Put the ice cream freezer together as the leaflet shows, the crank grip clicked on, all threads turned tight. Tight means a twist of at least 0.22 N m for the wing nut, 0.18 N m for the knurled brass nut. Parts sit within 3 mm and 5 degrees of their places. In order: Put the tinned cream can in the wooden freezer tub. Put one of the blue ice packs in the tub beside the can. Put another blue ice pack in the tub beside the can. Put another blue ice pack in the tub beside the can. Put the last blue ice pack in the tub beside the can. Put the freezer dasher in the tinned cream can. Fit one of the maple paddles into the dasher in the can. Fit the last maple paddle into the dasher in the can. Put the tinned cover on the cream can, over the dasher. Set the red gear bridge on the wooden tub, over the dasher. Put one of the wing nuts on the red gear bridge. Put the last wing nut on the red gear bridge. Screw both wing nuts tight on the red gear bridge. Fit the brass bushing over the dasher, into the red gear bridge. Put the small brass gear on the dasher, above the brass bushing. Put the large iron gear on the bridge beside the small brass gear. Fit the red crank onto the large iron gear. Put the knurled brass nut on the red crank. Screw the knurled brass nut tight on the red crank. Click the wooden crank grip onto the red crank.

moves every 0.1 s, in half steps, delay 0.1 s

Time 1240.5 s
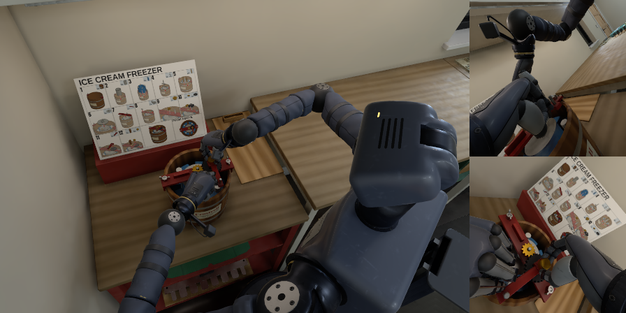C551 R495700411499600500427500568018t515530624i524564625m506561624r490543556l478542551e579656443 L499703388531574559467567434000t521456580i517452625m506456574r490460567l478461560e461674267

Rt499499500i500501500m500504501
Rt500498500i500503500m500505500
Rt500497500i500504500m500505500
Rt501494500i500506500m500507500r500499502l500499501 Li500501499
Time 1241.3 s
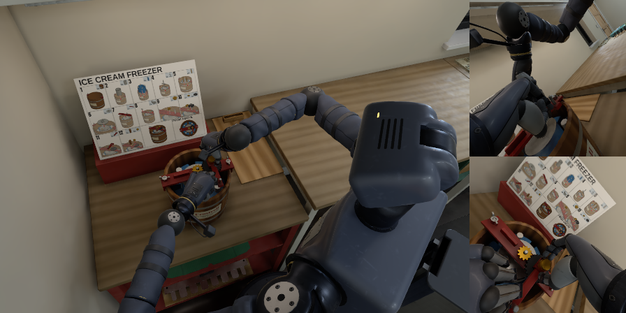C551 R495700411500600500439500579035t514522625i524571625m506571625r490541560l479540554e574657440 L499703388531574560467567434000t521456580i517451625m506456574r490460567l478461560e461674267

Ri500501501r500500502l501499504 Li500503499
Rr500500502l500500503 Li500504499
Rr500500502
Rr500500502l500500501
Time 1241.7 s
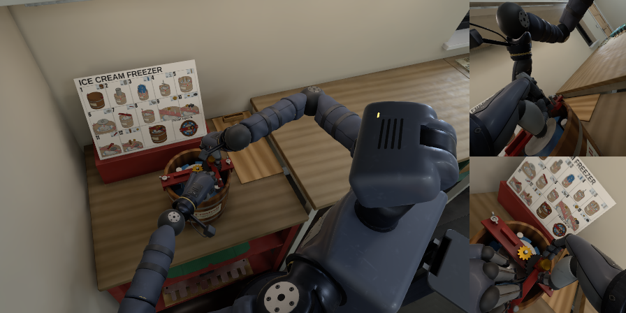C551 R495700411501600500439500579035t514521624i524572626m507572625r490541563l479539559e574657440 L499703388531574560467567434000t521456580i517451625m506456574r490460567l478461560e461674267

Rr500500502
hold
Rr500499501
R500500500500476500500
R500500500500432500500e557490525
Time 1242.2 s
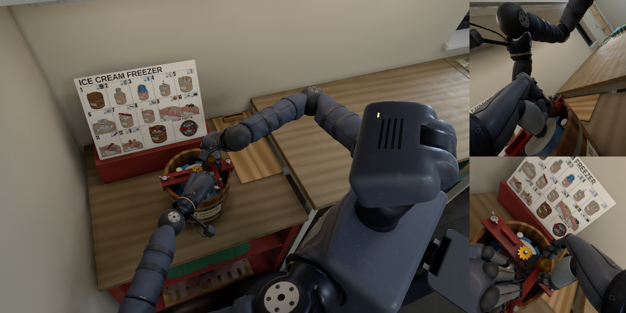C551 R495700410501600500437500578035t515521624i524572626m507572625r490540566l479539559e574657440 L499703388531574560467567434000t521456580i517452624m506456574r490460567l478461560e461674267

R502500499498400501500
R503498501498392501500e577478529
R503498501498396501500e558470521
R498498501499406503500
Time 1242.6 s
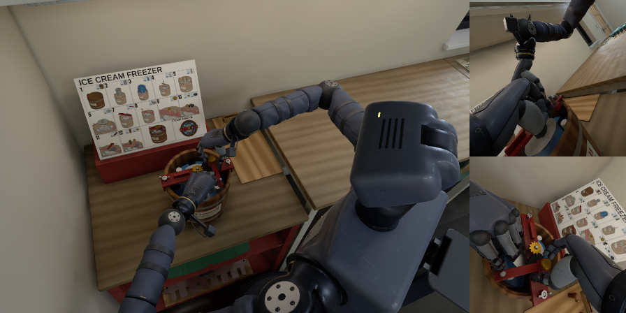C551 R495700410501600500402501519035t515521624i524572626m507572625r490540566l479539559e587654446 L499703388531574560467567434000t521456580i517453624m506456574r490460567l478461560e462674267

R496498501499414503500 Li500501500
R498498501501418502500
R501498502500418500500
R500500500500414500500
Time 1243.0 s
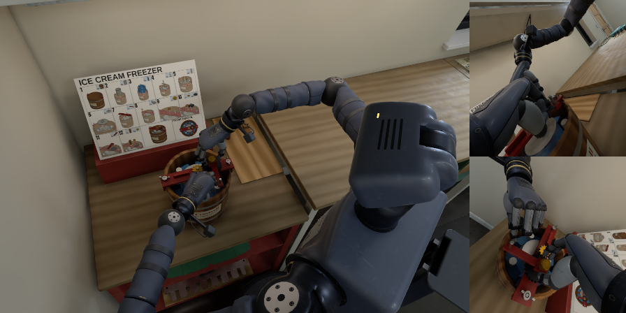C551 R495700410501600501410501457035t515521624i524572626m507572625r490540566l479539559e591652447 L499703388531574560467567434000t521456580i517453624m506456574r490460567l478461560e461674267

R498500501498406501500
R498500501498398501500
R499500498500392500500
R499500498500394500500
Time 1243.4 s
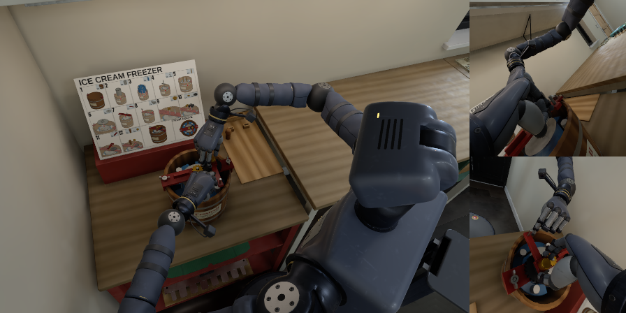C551 R495699411501600500460500408035t515521624i524572626m507572625r490540566l479539559e581655444 L499703388531574560467567434000t521456580i517453624m506456574r490460567l478461560e461674267

R499500498500428500500 Li499500500
hold
hold
Rt500504500i500495500m500496500
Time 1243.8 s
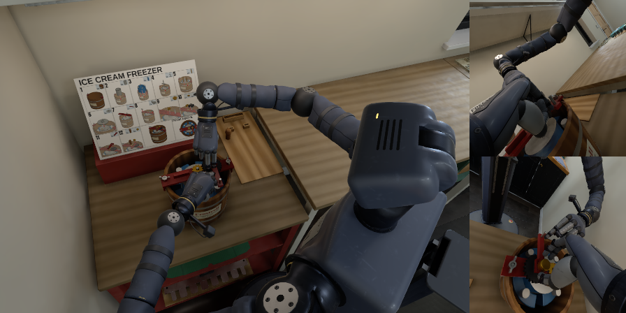C551 R495699410500600499501499400035t515521624i524572626m507572625r490540566l479539559e568656438 L499704388531574560467567434000t521456580i517452625m506456574r490460567l478461560e461674267

Rt500506500i500493500m500495500
Ri500493500m500495500
Rt500505500i500493500m500494500
Rt500505500i500493500m500494500
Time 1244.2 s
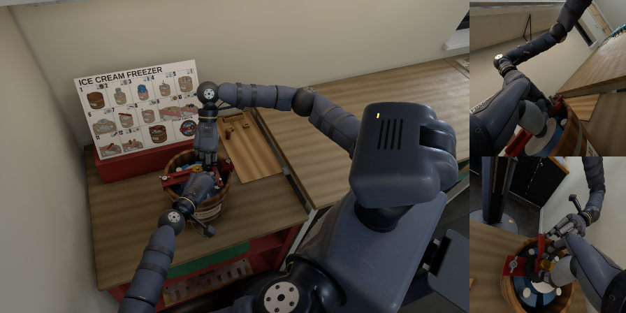C551 R495700410501600500501500400024t515527625i524565626m507567625r490540566l479539559e568656438 L499704388531574560467567434000t521456580i517452625m506456574r490460567l478461560e461674267

Rt501500500i500498499m500494500
Rt501503499i499495498m500498499
Rt501511497i499492497m499496497r500501499l500500499
Rt501518495i498489497m499493496r500500497l501500497
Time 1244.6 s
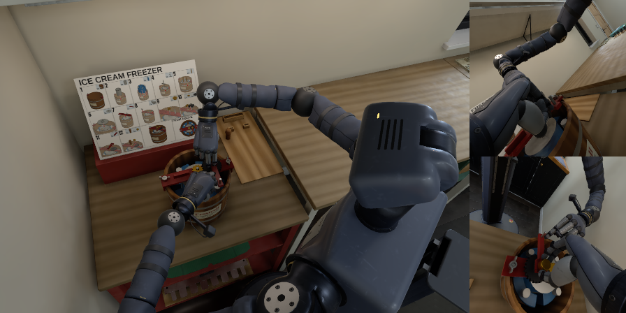C551 R495700410501600500500500400021t515527625i524563626m507563626r490540566l479539559e568656438 L499704388531574560467567434000t521456580i517452625m506456574r490460567l478461560e461674267

Rt502520494i498488497m499492497
Rt502519494m500492497r500500497l501501497
Rr500500497l501501497
hold
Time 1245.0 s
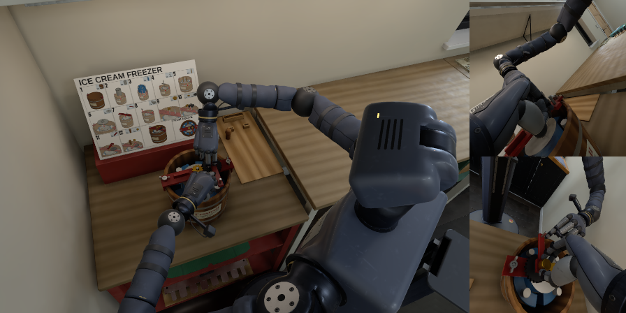C551 R495700410501600500500500400019t515529624i524562626m506562625r491540562l479540555e568656438 L499703388531574560467567434000t521456580i517452625m506456574r490460567l478461560e461674267

Ri498488496r500500497l500500498
hold
Rr499501497l500500498
R501500502500504500500
R501500502500534500500
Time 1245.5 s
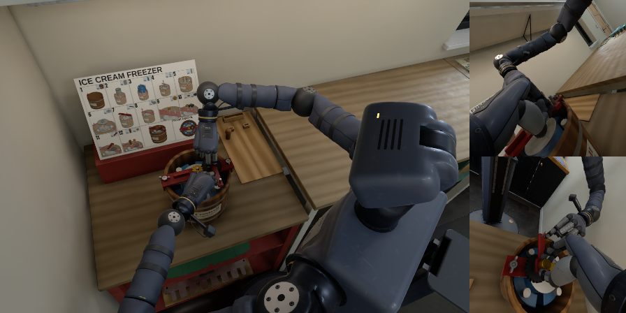C551 R495700410501600500500500400018t515529624i525562626m506562625r490540558l479540553e568656438 L499703388531574560467567434000t521456580i517452625m506456574r490460567l478461560e461674267

R501500502503572501500r500501499l500501499e563500531 Li499500500
R501500502501592502500
R501498502501596502500
R500500500500594500500t505518495r500501499l500501499
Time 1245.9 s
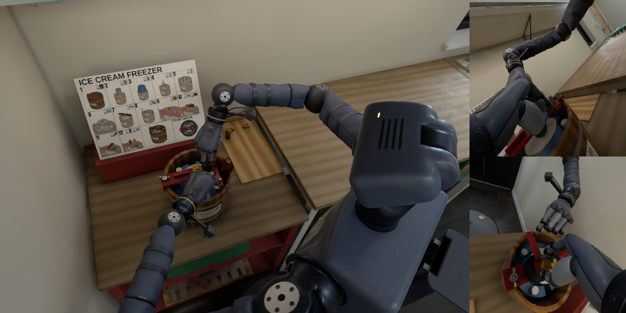C551 R495700410501600500450500413018t512530624i525562626m506563625r490541557l478541552e579656443 L499703388531574560467567434000t521456580i517452625m506456574r490460567l478461560e462674267

R500500500500590500500e555476519
R501498502499586503500t506517495r500501499
R501498502501584502500i497489496e523490507
R500500500500586500500t506518495 Li500501500
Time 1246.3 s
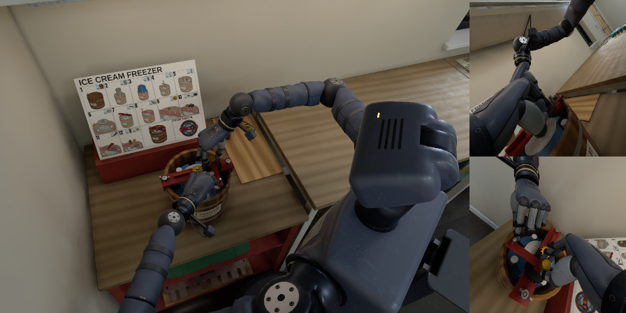C551 R495700410500600500405501469018t513529624i525562626m506563625r490542556l478542551e592652447 L499703388531574560467567434000t521456580i517452625m506456574r490460567l478461560e461674267

R500500500500586500500i497488496r499501500
R500500500500588500500t505513497i498491497m500494498
R500500500500592500500t505515496i498489497
R500500500500596500500t506517495i498489496m499492497
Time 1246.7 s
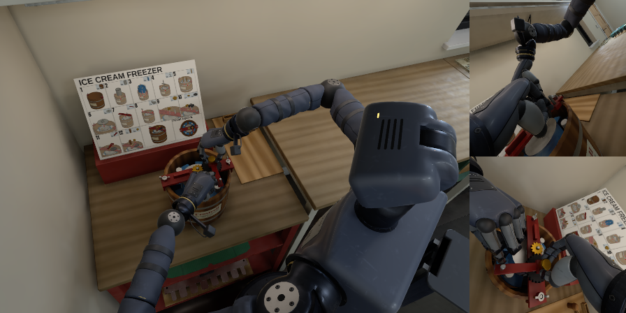C551 R495700410500600500403500525019t513529624i524562626m507563625r490543556l478542551e590653446 L499703388531574560467567434000t521456580i517452625m506456574r490460567l478461560e461674267

R500500500500598500500t506518494i497488496
R500500500500586500500t504512497i498492498m500495498
R500498500501550497500t501503500i499498500m501499500
R503498503501518497500t501499500i500501500m501501500
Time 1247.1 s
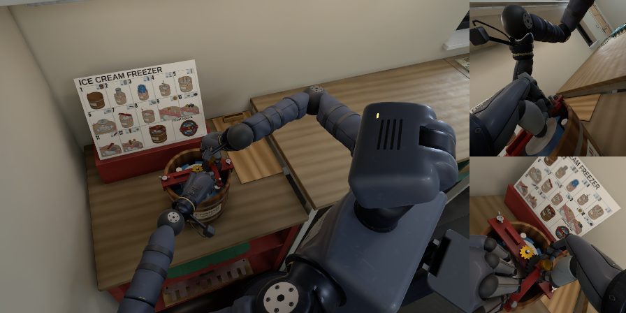C551 R495700410499600500437500577019t511529624i525562626m506563625r489543556l478542551e576657442 L498703388531574560467567434000t521456580i517451625m506456574r490460567l478461560e461674267

R503500503t502498500i499503500m500502500 Li500502499
Rt502497499i499504499m500503499
Rt501495500i499507500m500505500r500499501l500500501 Li500503499
Rt501494500i500508500m500506500r500498503l500499504 Li499500500
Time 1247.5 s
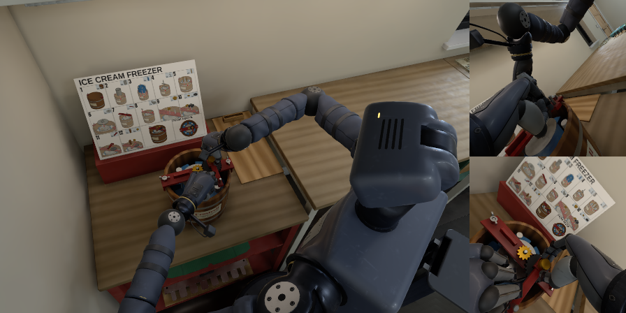C551 R495700411500600500439500580027t513525624i524567626m507567625r489543556l478542551e574657440 L499703388531574560467567434000t521456580i517451625m506456574r490460567l478461560e461674267

Rt501497500i500505500m500505500r500499503l500499503 Li500501500
Rt501499500r500499506l501498505 Li500503499
Rl501500503
Rr500500504l500500503
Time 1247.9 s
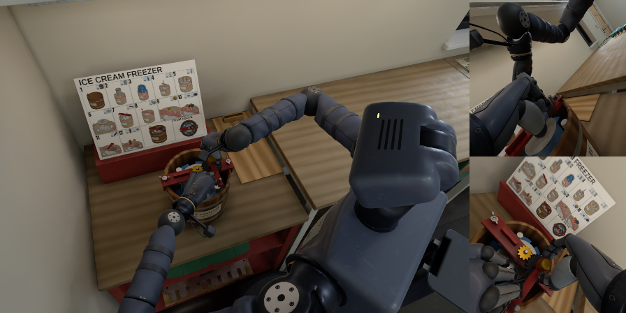C551 R495700410500600500439500579035t514522624i524572626m507572625r490541561l478540556e574657440 L499703388531574560467567434000t521456580i517452625m506456574r490460567l478461560e461674267

Ri499500500r500500502l500500502
Rr500500502
hold
Rl501500501
Rr500499501
hold
R500500500500486500500l500499501
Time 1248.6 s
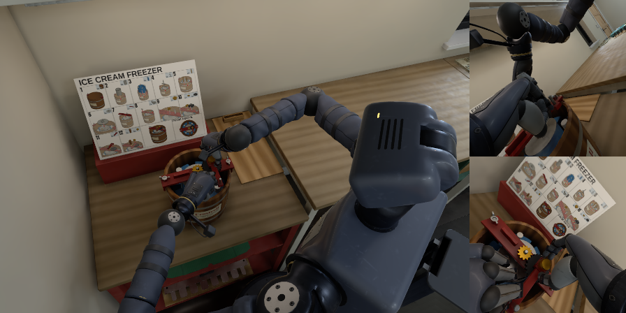C551 R495700410500600500439500579035t514522624i523572626m507572625r490540566l479540559e574657440 L499703388531574560467567434000t521456580i517452625m506456574r490460567l478461560e461674267

R500500500500444500500e545486521
R501500502499408498500 L498502501
R503498503498394501500
R501498502499394503500l501500500e566478522
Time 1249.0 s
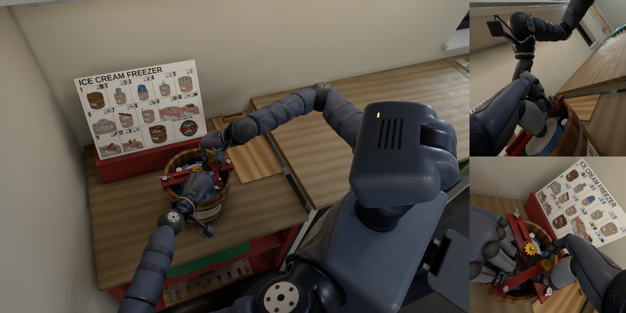C551 R495700410502600500410501544035t515522624i523572626m507572625r490540566l478539560e582655444 L498703388531574560467567434000t521456580i517452625m506456574r490460567l478461560e462674267

R498500501499402503500
R496498501498412501500 L497504499i500502499
R498498501498416501500
R499498503499418503500
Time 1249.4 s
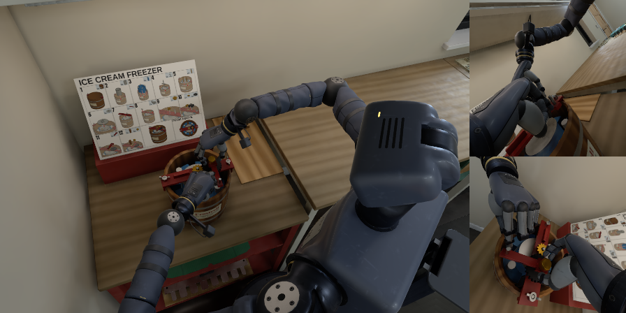C551 R495700410501600500403501475035t514522624i523572626m507572625r490540566l479539560e592652447 L498703388531574560467567434000t521456580i517452625m506456574r490460567l478461560e462674267

R501500502501418502500 Li500502499
R500502500500410500500
R497500499500400500500 Li500501500
R497500499500392500500 Li500500501
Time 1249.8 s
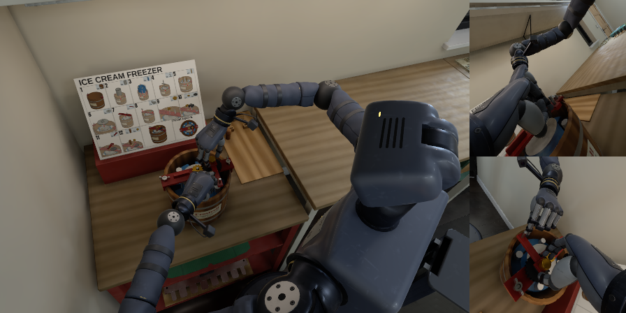C551 R495700411501600500438500422035t514522624i523572626m507572625r490540566l479539560e587654445 L498703388531574560467567434000t521456580i517452624m506456574r490460567l478461560e462674267

R500502500500390500500 Li500502500
R500500500500416500500 Li501504499
R500498500500460500500
hold
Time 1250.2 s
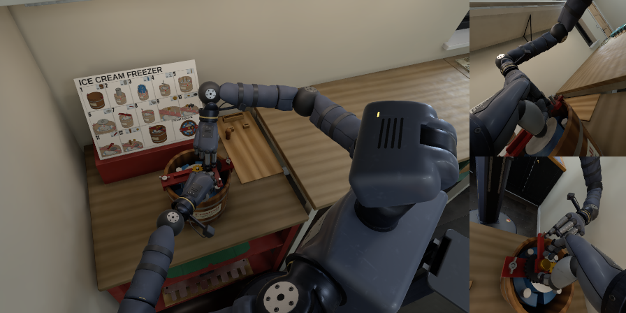C551 R495700410500600499500499400035t514522624i523572626m507572625r490540566l479539560e570656438 L498703388531574560467567434000t521456580i517451625m506456574r490460567l478461560e462674267

Ri500498500m500499500
Rt500505500i500494500m500495500 Li500503499
R498502501i500493500
Ri500493500m500495500
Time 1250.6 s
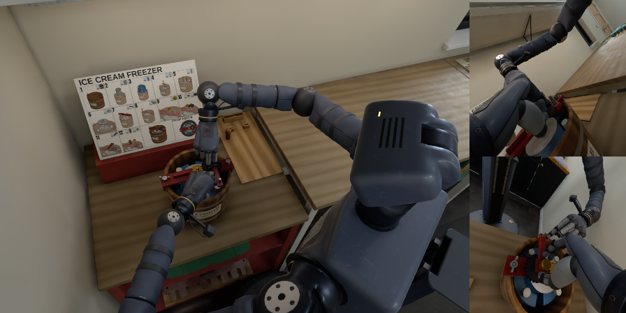C551 R495700410500600500501500400030t515524624i523568626m507569625r490540566l479539560e568656438 L498703388531574560467567434000t521456580i517453624m506456574r490460567l478461560e462674267

Rt500504500i500493499m500495500
Rt500504500i500493499m500495500
Ri500499499m500495500 Li500502499
Rt501501500i500498500m500499500
Rt501508498i499494498m500497498r500500499l500500499
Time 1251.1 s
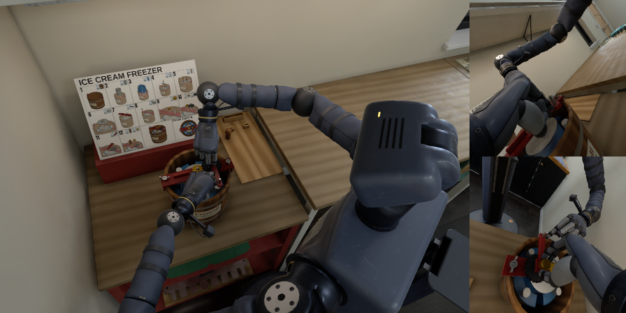C551 R495700410500600500501500400021t515527625i524564626m507563626r490540566l479539560e568656438 L498703388531574560467567434000t521456580i517453624m506456574r490460567l478461560e462674267

Rt502515496i499490498m499494497r500500497l500500497 Li500501500
Rt502519494i498489496m499491496l501500497
Rr500500497
Ri498488496r500500497l501501497
Rm500492497 Li500501500
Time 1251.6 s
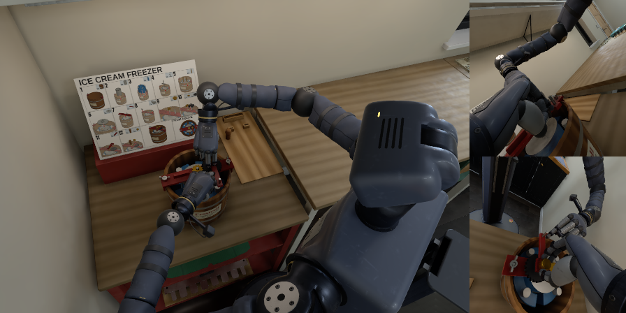C551 R495700410500600500501500400018t515529624i524563625m506563625r490540562l479539556e568656438 L498703388531574560467567434000t521456580i517453624m506456574r490460567l478461560e462674267

Rr500500497l500500498
Rr500501497l500500498
hold
R500498500500528500500
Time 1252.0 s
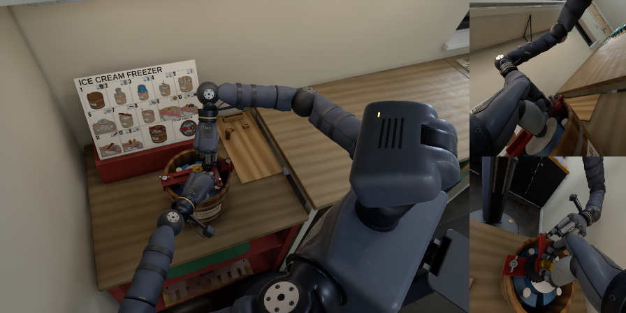C551 R495700410500600500501500400018t515529624i524563626m506562625r490540559l479540553e568656438 L498703388531574560467567434000t521456580i517452625m506456574r490460567l478461560e462674267

R500498500502574499500r500501498l500501498e566500533
R503498501500600500500
R503498501501604502500
R500500500501600502500t505518495r500501499l500501499e570484525
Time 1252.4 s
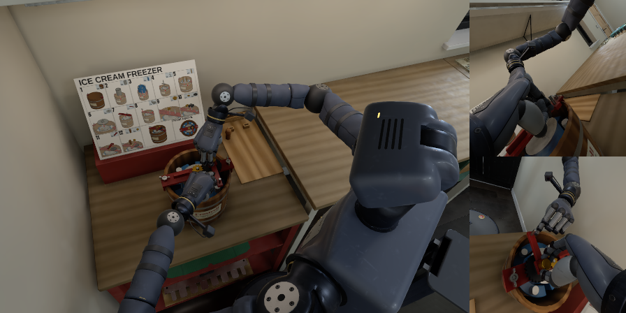C551 R495700410501600500449501414018t512530624i524562625m506563625r490541557l478541551e579656443 L498703388531574560467567434000t521456580i517452625m506456574r490460567l478461560e462674267

R500498500499592503500
R500498500498584501500
R500500500498584501500
R500500500500586500500t507518494m499491496r499501500e504500501
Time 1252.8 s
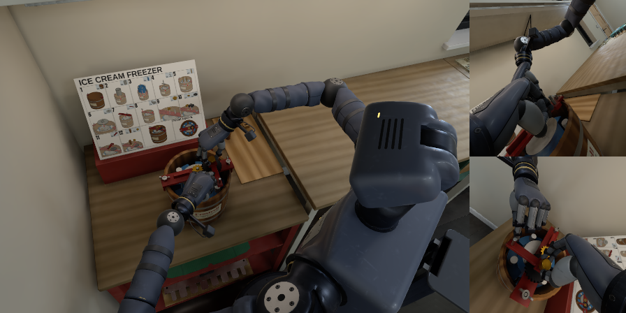C551 R495700410500600500404500471019t512529624i524561625m507564625r490542556l478542551e592652447 L498703388531574560467567434000t521456580i517452625m506456574r490460567l478461560e462674267

R501500502500588500500
R499500503500596500500t509519494i498490497m499487495
R499500503500602500500
R501500504499608498500e427510476
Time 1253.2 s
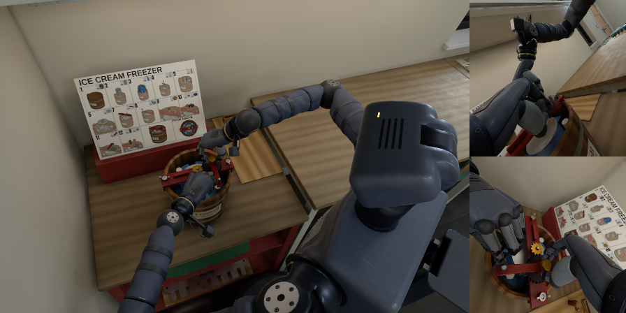C551 R495700410500600500404500529021t511529624i524560625m507568627r489543556l478542551e589654446 L498703388531574560467567434000t521456580i517452625m506456574r490460567l478461560e462674267

R501500504499608498500t506515496i498494498m499486494
R501498502502572499500t499505499i499498499m500498499
R501498504502528499500t496498500i500501500m501505501
R504498505499506498500t496497500i500502500m501506501
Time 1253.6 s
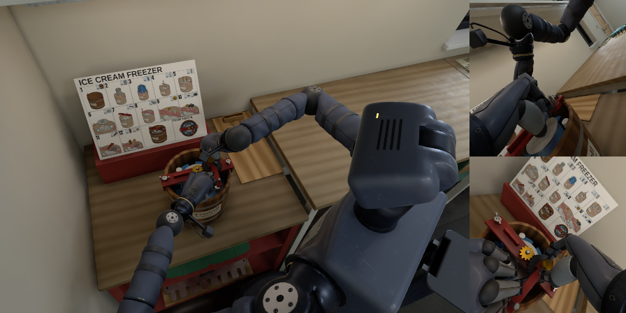C551 R494700410500600500439499579020t514528624i525561625m507566626r489543556l478542551e574657441 L498703387531574560467568434000t521456580i517451625m506456574r490460567l478461560e462674267

Rt497496500i500504500m500506501
Rt499496500i499504500m500506500
Rt501494500i499510499r500499504l500499501
Rt503497500m500501499l501498505
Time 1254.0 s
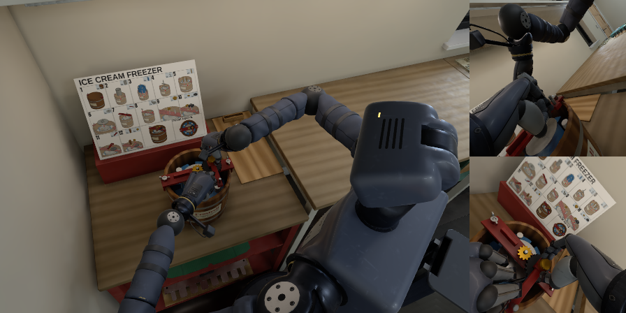C551 R495700410500600500439500579030t511524624i524565626m507573627r489543556l478542551e574656441 L498703388531574560467567434000t521456580i517452625m506456574r490460567l478461560e462674267

Ri500505500r501497504l501499504
Rt502500500m499498499r500499505l501499503
Rr500499505l501498503
Rr500500504
